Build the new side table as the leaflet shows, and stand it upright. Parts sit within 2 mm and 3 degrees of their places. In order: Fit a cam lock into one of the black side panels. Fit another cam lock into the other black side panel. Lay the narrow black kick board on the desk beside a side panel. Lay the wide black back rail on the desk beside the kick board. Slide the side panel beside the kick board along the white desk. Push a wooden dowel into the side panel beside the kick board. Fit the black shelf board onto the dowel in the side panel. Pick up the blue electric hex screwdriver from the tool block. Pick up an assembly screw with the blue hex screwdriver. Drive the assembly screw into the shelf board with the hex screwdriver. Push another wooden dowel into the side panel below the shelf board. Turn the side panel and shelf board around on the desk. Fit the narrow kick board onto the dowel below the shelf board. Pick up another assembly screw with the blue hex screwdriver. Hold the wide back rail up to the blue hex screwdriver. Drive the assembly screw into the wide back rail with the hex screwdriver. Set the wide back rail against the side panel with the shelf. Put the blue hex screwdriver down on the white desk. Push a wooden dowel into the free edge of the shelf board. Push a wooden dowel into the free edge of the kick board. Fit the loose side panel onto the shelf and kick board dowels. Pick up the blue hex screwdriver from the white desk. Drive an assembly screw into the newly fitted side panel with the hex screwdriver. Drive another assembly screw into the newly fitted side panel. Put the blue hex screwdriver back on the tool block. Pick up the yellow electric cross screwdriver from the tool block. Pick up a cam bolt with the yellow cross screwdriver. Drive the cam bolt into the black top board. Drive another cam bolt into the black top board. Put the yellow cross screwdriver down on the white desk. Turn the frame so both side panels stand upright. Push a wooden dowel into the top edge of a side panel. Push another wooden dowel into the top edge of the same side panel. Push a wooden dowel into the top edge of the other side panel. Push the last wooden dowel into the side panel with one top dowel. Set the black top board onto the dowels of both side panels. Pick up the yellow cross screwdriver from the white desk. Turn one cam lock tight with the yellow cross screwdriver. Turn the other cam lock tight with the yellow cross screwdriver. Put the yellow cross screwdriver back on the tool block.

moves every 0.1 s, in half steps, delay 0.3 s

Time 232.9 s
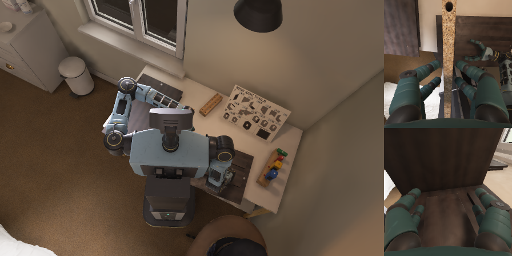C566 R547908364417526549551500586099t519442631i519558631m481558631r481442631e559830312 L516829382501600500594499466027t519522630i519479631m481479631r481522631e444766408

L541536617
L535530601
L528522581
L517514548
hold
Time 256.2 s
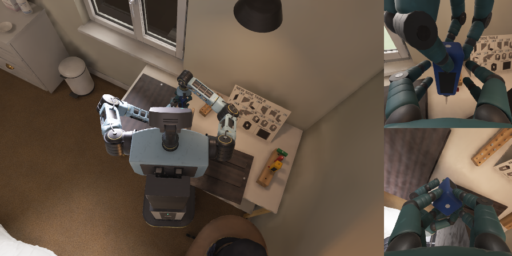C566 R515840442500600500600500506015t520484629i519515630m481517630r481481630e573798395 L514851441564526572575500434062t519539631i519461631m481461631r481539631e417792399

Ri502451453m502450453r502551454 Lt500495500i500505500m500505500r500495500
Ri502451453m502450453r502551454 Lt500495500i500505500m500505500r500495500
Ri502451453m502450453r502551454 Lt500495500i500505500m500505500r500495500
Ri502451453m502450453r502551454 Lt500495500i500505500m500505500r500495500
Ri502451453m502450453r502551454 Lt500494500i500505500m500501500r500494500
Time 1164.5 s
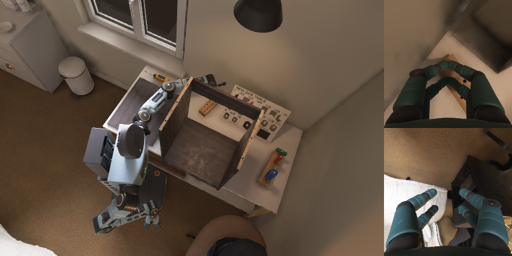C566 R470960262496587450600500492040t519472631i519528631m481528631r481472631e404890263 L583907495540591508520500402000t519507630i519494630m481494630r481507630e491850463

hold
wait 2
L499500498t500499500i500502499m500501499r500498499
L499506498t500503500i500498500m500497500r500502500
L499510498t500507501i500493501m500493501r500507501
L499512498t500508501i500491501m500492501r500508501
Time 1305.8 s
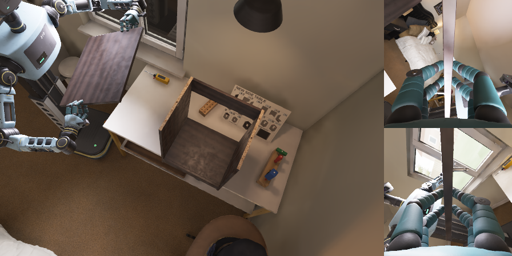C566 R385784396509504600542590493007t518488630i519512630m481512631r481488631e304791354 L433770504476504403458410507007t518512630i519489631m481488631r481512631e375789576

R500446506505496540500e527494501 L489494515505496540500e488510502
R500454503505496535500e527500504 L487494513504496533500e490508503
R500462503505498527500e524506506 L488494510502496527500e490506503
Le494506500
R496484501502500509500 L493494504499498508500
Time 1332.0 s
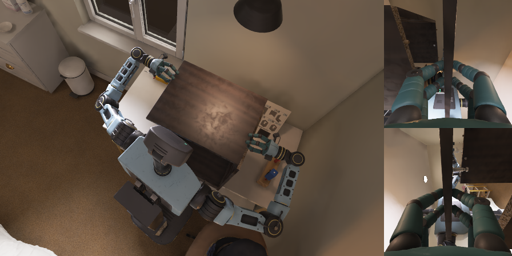C566 R586763347408500539499600499007t519488631i519511630m481512631r481488631e604780257 L501763428584500445501400500007t519512631i519489631m481489631r481512631e415791399

B501497500
B501496500
B502495500
B502495500
B502495500
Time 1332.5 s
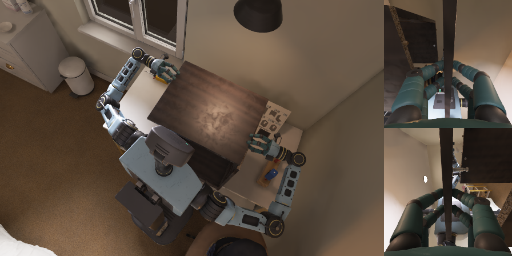C566 R588762346408500539499600499007t519488631i519511630m481512631r481488631e605780257 L502763428584500445501400500007t519512631i519489631m481489631r481512631e416791398

B502495500
B502495500
B502495500
B502495500
B502495500
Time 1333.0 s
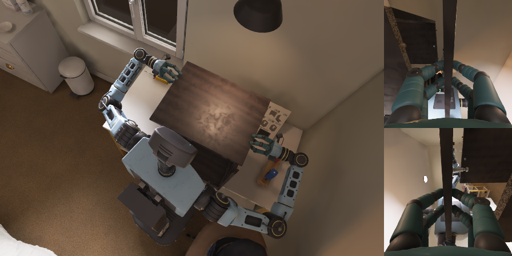C566 R590763345408500539499600499007t519488631i519511630m481512631r481488631e608780256 L505763427584500445500400500007t519512631i519489631m481489631r481512631e419791397

B502495500
B499501500
hold
Rt499534479m500452442r500549452
hold
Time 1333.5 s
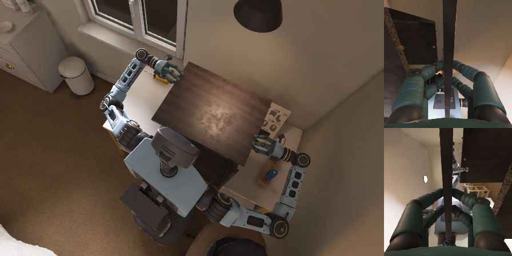C566 R592762345408500539499600499007t519488631i519511630m481512631r481488631e610780256 L507763427584500445500400500007t519512631i519489631m481489631r481512631e421791397

R499496493
L502496496
hold
hold
hold
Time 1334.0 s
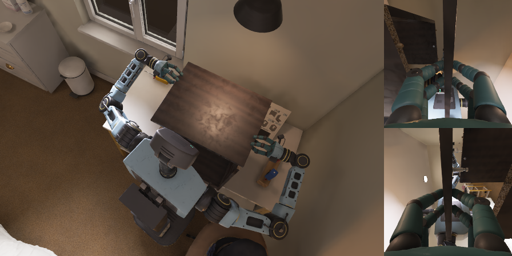C566 R592762344408500539499600499007t518488631i519511630m481512631r481488631e609780255 L506763426584500445500400500007t519512631i519489631m481489631r481512631e420791397

hold
hold
hold
hold
hold
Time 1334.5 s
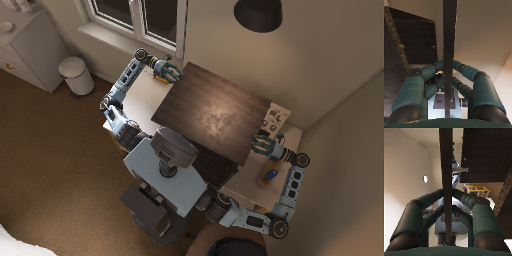C566 R591762345408500539499600499007t518488631i519511630m481512631r481488631e609780255 L506763426584500445500400500007t519512631i519489630m481489631r481512631e420791397

hold
hold
B499502500
B498504500
B498505500
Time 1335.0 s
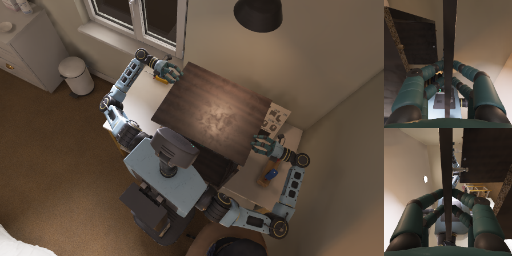C566 R592762345408500539499600499007t518488631i519511630m481512631r481488631e609780256 L506763427584500445500400500007t519512631i519489630m481489631r481512631e420791397

B499504500
B501498500
hold
hold
hold
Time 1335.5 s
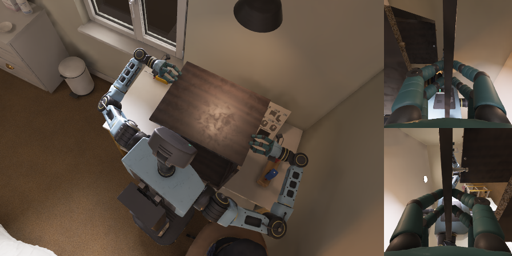C566 R589762345408500539499600499007t518488631i519511630m481512631r481488631e608780256 L504763427584500445500400500007t519512631i519489630m481489631r481512631e419791397

hold
hold
hold
hold
hold
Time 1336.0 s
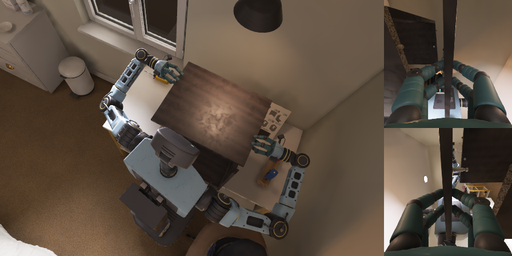C566 R592763345408499539499600499007t518488631i519511630m481512631r481488631e609780256 L506763426584501445501400500007t519512631i519489630m481489631r481512631e420791397

hold
hold
hold
hold
hold
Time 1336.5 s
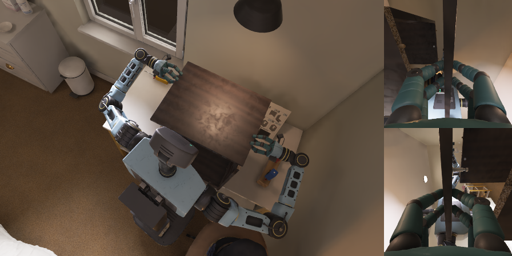C566 R591763345408500539499600499007t518488631i519511630m481512631r481488631e609780256 L506763427584500445500400500007t519512631i519489630m481489631r481512631e420791397

hold
hold
R508510494e499514511 L508510491
R519526492e496526517 L515526487
R525538489498498501500e492536522 L520538486500498500500
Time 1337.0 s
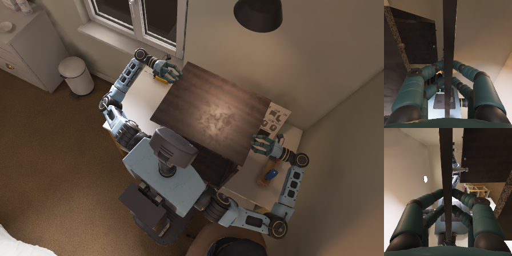C566 R591762345408500539499600499007t518488631i519511630m481512631r481488631e609780256 L505763427584500445500400500007t519512631i519489630m481489631r481512631e420791397

R525540492e491538526 L520538486
R516538494e490536522 L512536490
R506534495e490530516 L504534492
R498532494e491526511 L498532494
R495528494e492522509 L496528495
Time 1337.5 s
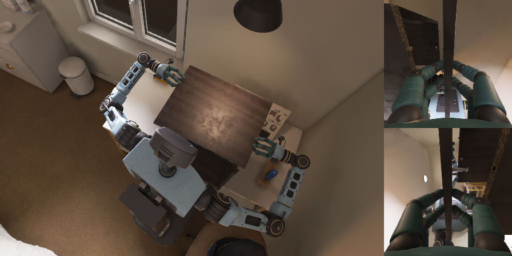C566 R595769344408499538499600499007t518488631i519511630m481512631r481488631e607784258 L509769425584500446500400500007t519512631i519489630m481489631r481512631e420794396

R496518495 L496518495
Rt501534478i500453450
R499500496
hold
hold
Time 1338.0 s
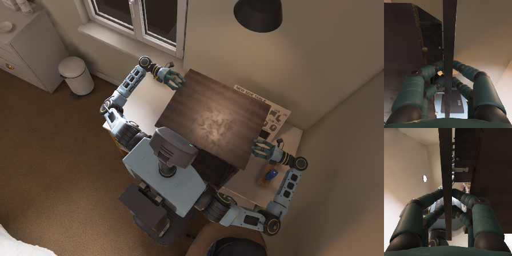C566 R596775344408499538499600499007t518488631i519511630m481512631r481488631e605790259 L509775425584500446500400500007t519512631i519489630m481489631r481512631e420796394

Lm500548443r500451451
hold
R496496495
R495496494 L494496492
R494496492
L494494492
L495494494500500500500
hold
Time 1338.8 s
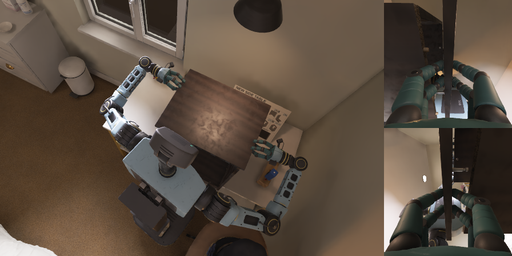C566 R596776344408499538499600499007t519488631i519511630m481512631r481488631e605790259 L509776425584500446500400500007t519512631i519489630m481489631r481512631e420797394

hold
hold
hold
hold
hold
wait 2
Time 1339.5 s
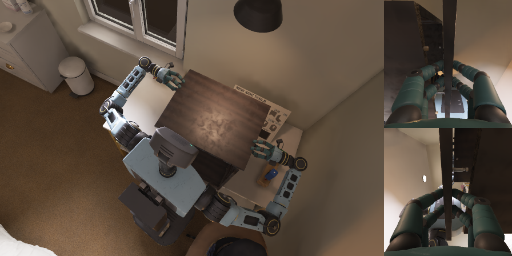C566 R595776344408499538499600499007t519488631i519511630m481512631r481488631e605790259 L509776425584500446501400500007t519512631i519489630m481489631r481512631e420797393

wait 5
R499498496 L497498497
R500500497 L499502498
hold
R499500498 L499500498
R497500497 L497500497
R496500495 L496500495
R498502494 L496502495
hold
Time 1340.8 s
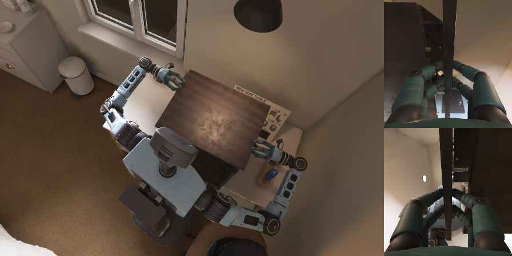C566 R596776344408499538499600499007t519488631i519511630m481512631r481488631e605790259 L509777425584500446501400500007t519512631i519489630m481489631r481512631e420797394

R498502494 L496502495
R498502494 L496502495
R496502495 L496502495
R496502495 L496500495
L496500495
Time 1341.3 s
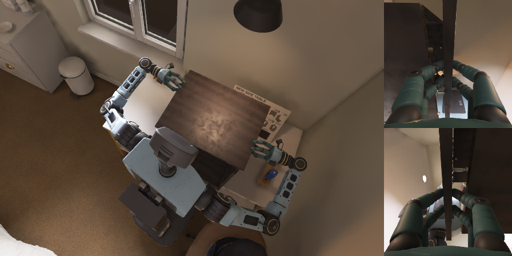C566 R596777344408499538499600499007t519488631i519511630m481512631r481488631e605790259 L509778425584500446501400500007t519512631i519489630m481489631r481512631e420797393

R498502494 L496502495
R497502497 L496502495
R497502497 L497502497
hold
hold
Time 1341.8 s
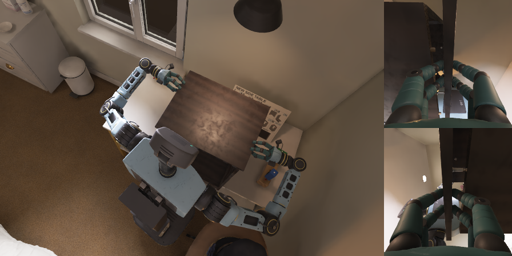C566 R596779344408499538499600499007t519488631i519511630m481512631r481488631e605791259 L509779425584500446501400500007t519512631i519489630m481489631r481512631e420798393

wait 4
Rt500530483i500456458m500454449r500546460 Lt499471484i500545454m500546451r500454459
Rt500524488i500460467m500457459r500541470 L496498495t499476489i500541463m500543460r500459468
R498498494t500519492i500466476m500461468r500535478 Lt500481492i500536472m500538469r500465477
R499500496t500515494i500472483m500468478r500527485 L495500497500500500500t500485494i500530480m500531478r500472484
R500502494t500511496i500481490m500477487r500519492 L493500498t500489496i500521488m500522487r500480491
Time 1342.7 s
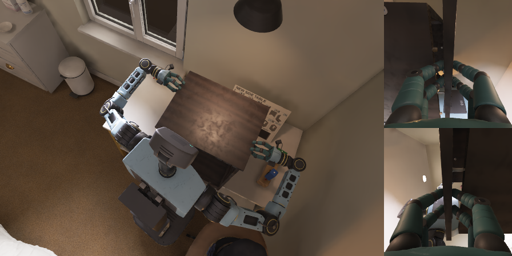C566 R596779344408499538499600499008t519488631i519511630m481512631r481488631e605791259 L509780425584500446501400500008t518513631i519489630m481489631r481512631e420798393

R502502493t500509497i500484492m500481490r500515494 L492502499t500491497i500518491m500518490r500484493
R504502492t500508497i500486493m500483492r500513495 L490502501t500493497i500516492m500517492r500486494
R504500492t500507498i500486494m500484493r500511496 L487502500t500494498i500514493m500515493r500488495
R505500491t500506498i500487494m500486494r500510496 L487500500i500513494m500514494r500489496
R505502491i500488495m500486494r500509497 L487502500i500513494m500513494r500490496
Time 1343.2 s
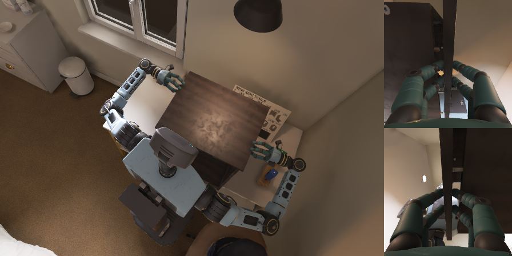C566 R596780344408499538499600499010t518487631i519513631m481513631r481488631e605791259 L509780425584500446501400501009t518513631i519488631m481487631r481513631e420798393

R504504492t500505498i500488495m500487494r500508497 L487502500t500495499i500512495m500513495
R504506492i500489495 L487504500t500495498m500512495r500491497
R504506492m500487495r500507497 L488506502i500511495
R504506492m500487495 L490506501m500512495r500492497
R504506492i500490496 L490508501i500510496
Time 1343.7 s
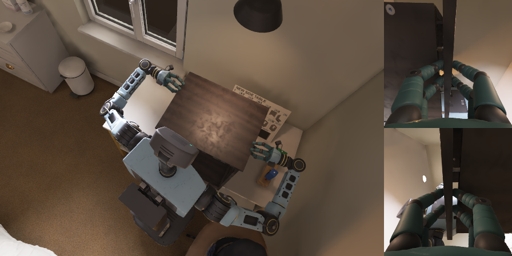C566 R596781344408499538499600499011t518487631i519514631m481515631r481488632e604791259 L509782425584500446501400501010t518514632i519487631m481486631r481513631e420798392

hold
Rt500505498i500492497m500488495 Li500508496m500511495
Li500507497m500510496
Ri500493497 Lt500494498
hold
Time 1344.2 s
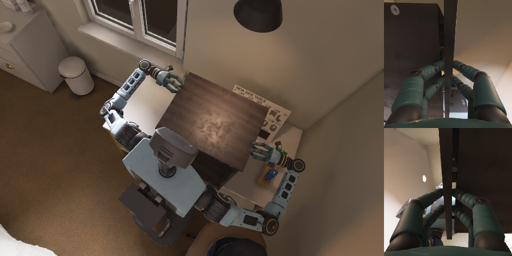C566 R596782344408499538499600499010t518486632i519512630m481514631r481487632e604792259 L508783425584500446500400500010t518515631i519489630m481487631r481514632e420799392

hold
R503502495t500503499i500496499m500494498r500504499 L490502501t500497499i500503499m500505498r500495498
R505502493t500499500i500499500m500499500r500499500 L488502502t500499500i500499500m500499500r500499500
R508500491t500498500i500502500m500502500r500498500 L487502503t500502500i500498500m500498500r500502500
R511500491t500496500i500504500m500504500r500496500 L485500504t500504500i500496500m500496500r500504500
R515498490t500490500i500511500m500510499r500489499 L482498507t500511500i500491500m500490500r500511500
R521500488t500490500i500514500m500513499r500489499 L478498511i500488500m500489500r500511499
R531500484i500509500m500508499 L470500517t500506499i500491500r500507499
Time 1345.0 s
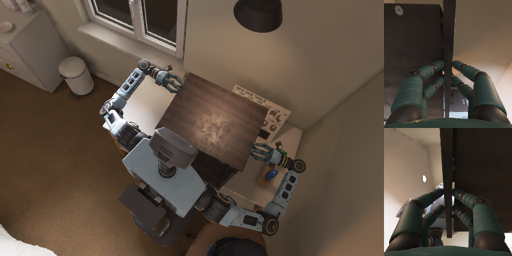C566 R597783343408499538499600499014t518484632i519515631m481516632r481485632e604792259 L507783426584500446500400500014t518516632i519486631m481485631r481515632e420799392

R539500481i500504500m500503500 L463500521i500495500
R540500479 L461500522
R534500482 L464498520
R522498486 L476498512
L485498504
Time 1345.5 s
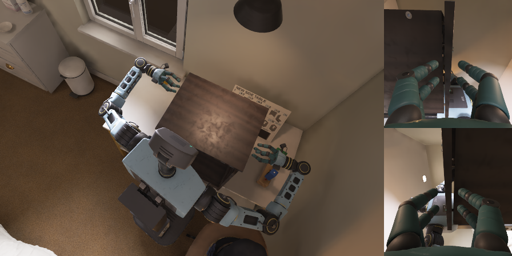C566 R603783341408499538499600499036t518474632i519527631m481527631r481474631e605791261 L502783429584500446501400501035t518526631i519475631m481474631r481526631e419797392

hold
hold
hold
hold
hold
R500500500 L502500499
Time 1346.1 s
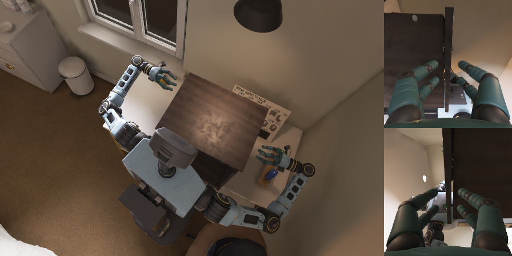C566 R607783339408499538499600499037t518474632i519527631m481526631r481474631e606790262 L498783432584500446501400501035t518526631i519474631m481474631r481526631e419796393

hold
R500500500
hold
hold
hold
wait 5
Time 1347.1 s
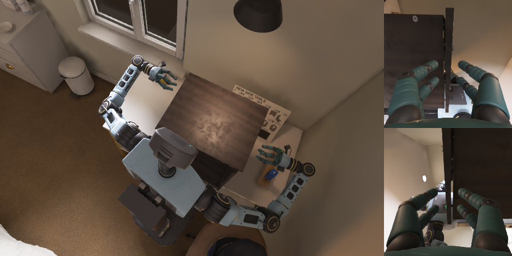C566 R608783339408499538499600499037t518474632i519527631m481526631r481474631e606790263 L498783432584500446501400501035t518526631i519474631m481474631r481526631e419796393

R502478496t500506499i500495500m500495500r500505500 L494478500t500495500i500504500m500505500r500495500
R508456494 L490456503
R512436493t500506500i500495500m500495500r500505500 L487436506i500504500m500505500r500495500
R515432496500500497500t500505500i500495500m500495500r500505500 L487430506501500502500t500496500i500504500m500505500r500495500
R511444509497504490500t500505500i500495500m500495500r500505500 L494442502506496508500t500496500i500504500m500505500r500495500
R509462526493506480500t500505500i500495500m500495500r500505500 L503460497511492517500t500496500i500504500m500505500r500495500
R506478542491510471500t500505500i500495500m500495500r500505500 L510478494518488524500t500496500i500504500m500505500r500495500
R506486550490512466500t500505500i500495500m500495500r500505500 L514488491522486529500t500496500i500504500m500505500r500495500
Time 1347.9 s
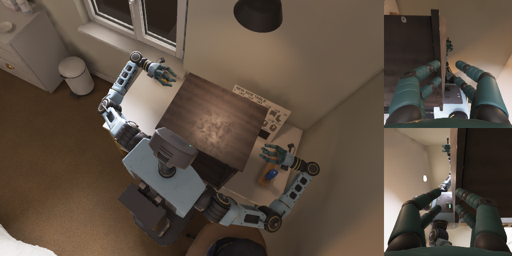C566 R610775339408500538499600499024t518481631i519521631m481521631r481479631e607787264 L497775433584501446501400500026t518521631i519479631m481479631r481520631e419793395

R504490554490512464500t500505500i500495500m500495500r500505500 L517492489523486530500t500496500i500504500m500505500r500495500
R503492557489514462500t500505500i500495500m500495500r500505500 L518492490523486530500t500496500i500504500m500505500r500495500
R503494557488514461500t500505500i500495500m500495500r500505500 L519492489523486530500t500496500i500504500m500505500r500495500
R503494557489514459500t500505500i500495500m500495500r500505500 L519492489523486530500t500496500i500504500m500505500r500495500
R503494557489514459500t500504500i500495500m500495500r500505500 L519492489523486530500t500496500i500504500m500505500r500495500
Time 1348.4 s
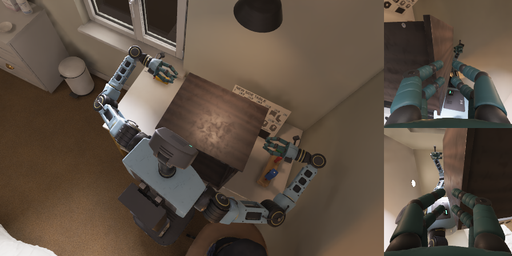C566 R611770347412519543517598492009t518489631i519514631m481513631r481487631e610782270 L499770433586520453517402490013t518514631i519484631m481487631r481513631e414786396

R502492558489514462500i500495500m500495500r500505500 L519494489524486532500t500496500i500504500m500505500r500495500
R502492558489514462500t500505498i500493497m500493497r500507497 L519492489524486532500t500496500i500504500
R502492558488514461500t500510495i500486493m500486493r500514493 L519492489524486532500t500496500i500504500
R502494558489514459500t500505498i500494497m500495497r500506497 L519492489523486530500i500504500
R502494558489514459500i500495498r500505498 L519492489523486530500t500496498i500506497m500509496r500491496
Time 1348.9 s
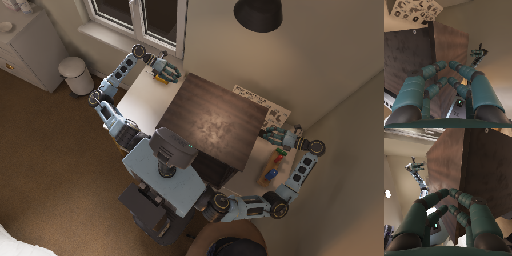C566 R613770359424545547542589482000t518494632i519508632m481507631r481493631e612776277 L503770431583546467540411477001t518508631i519490631m481493632r481507632e411777398

R501496554490512464500t500503499m500496498r500504498 L519494489523486528500t500491495i500514493m500516492r500484492
R501498548491510468500i500495498 L519496489521488525500t500497499i500505498m500508497r500493497
R495504541494508477500 L521502490515490518500t500497499m500507497
R489510533497506484500 L524510491509494511500t500498499m500506497r500494497
R482518525t500503498r500504498 L526518491i500504498
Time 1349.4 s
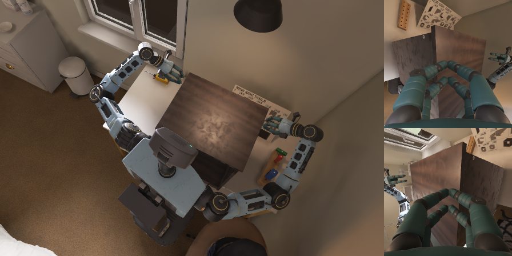C566 R614769372444567548562573471000t518495631i519508631m481507631r481494631e612769286 L508769430572567484561427469000t518505631i519493631m481494632r481506632e414771401

R478522521i500496498 L529524491r500494497
R477526519 L530526493501500502500m500506497
R477524519500500500500t500502499m500496498 L530524493
R483518514 L522516495r500495497
hold
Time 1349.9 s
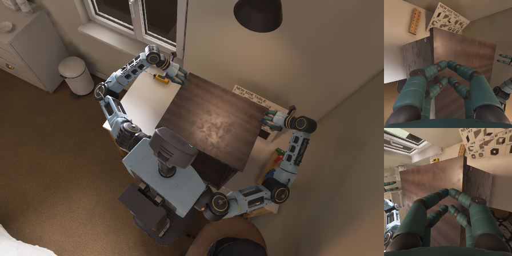C566 R612772379454574548569565467000t518495631i519508631m481507631r481494631e611767291 L513772429567574492568435467000t518505631i519493631m481494632r481506632e419772404

L502502496m500505497
hold
Lt500498499
Rr500503498 Lm500505498r500495498
hold
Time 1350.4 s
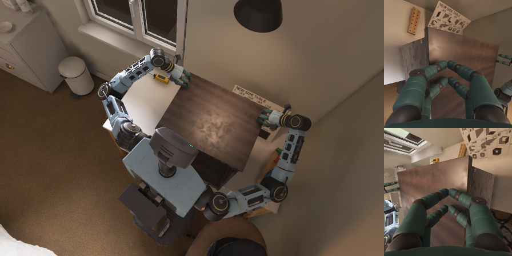C566 R609775383454574548569565466000t518495631i519508631m481507631r481494631e610769292 L517775429566575492569435466000t518505631i519492631m481494631r481506631e421774405

R500502497 L499502498
R499510496 L499510498i500503498m500505498
R499520496 L497520497r500496498
R497528497i500497498 L499526496
R497532497 L499526496m500504498
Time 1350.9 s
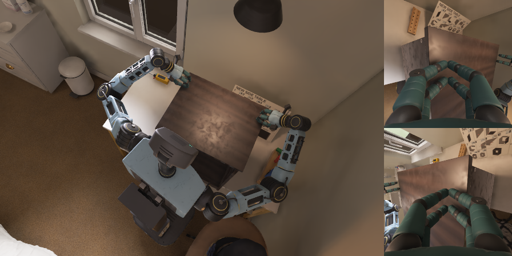C566 R609775382454574548569565466000t518495631i519508631m481506630r481493630e610769292 L517775428566575492569435466000t518505631i519493631m481494631r481506631e421774405

R497536497t500502499m500499500 L502528496m500501499
R499534498 L502528499r500493497
R498532501m500505502 L503526497t500498499m500497502
R497530500t500503498r500508497 L503526497i500501500m500495503
R496528501t500503498i500501501m500508504 Lm500494503r500492496
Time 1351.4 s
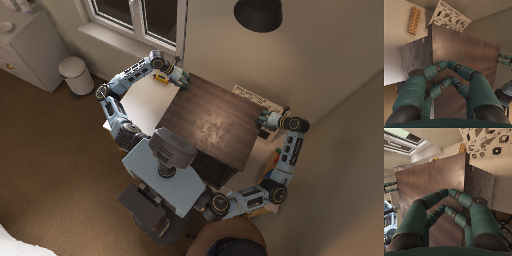C566 R609779382454574549569565467000t518494631i519507630m481500627r481489632e610771291 L516779428567574492568435466000t518506631i519493630m481500627r481511632e419775404

Rr500508497 L505524496t500497499i500499501
R497528503i500502501 Li500498501m500492504r500491497
Rt500503499i500503501m500510505r500508497 L505524496r500491497
R496530501r500508497 Lt500497498i500497501m500491504r500492497
Rm500511505r500508497 L506524495
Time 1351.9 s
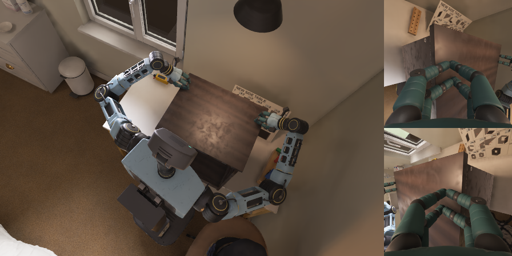C566 R609780382454574549569564467000t518492631i519503628m481496624r481487632e610772290 L516780429567574493568435466000t518508631i519497628m481504625r481513632e419775403

Ri500504502 L506524495i500496502m500490505
Ri500505502r500508497 L506524495r500491497
Rm500512506 Lt500497499i500495502
Lm500489505
Rt500503499i500506502m500513506
Rr500508497
Lt500497499i500494503m500488506r500491497
Lm500488506
R496516501 L506512495
R496498501i500506503r500507498 L506494495
R496480498 L505476493t500498499r500492497
R494462492t500502499m500512506 L501458489t500498499m500489505
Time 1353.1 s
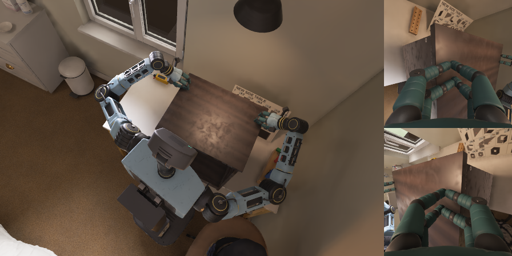C566 R609781382454575548570564466000t518491631i519502626m481494622r481486632e610772291 L516781429566575492569436466000t518510631i519498626m481506622r481514633e419775404

R485458473500498503500m500509504 L490454472497502500500i500497501r500495498
R471466446498496504500t500505497i500495497m500498498r500510495 L475466445494504500500t500494497i500506497m500503497r500491495
R458484418494492505500t500507497i500492496m500493497r500511495 L460484418491508502500t500500501i500497502m500490502r500503502
R449494399492490506500t500498502i500506503m500507503r500499502 L449496399490510503500
R446502392490490506500i500507503m500508503r500497502 L446502392488510505500m500490502
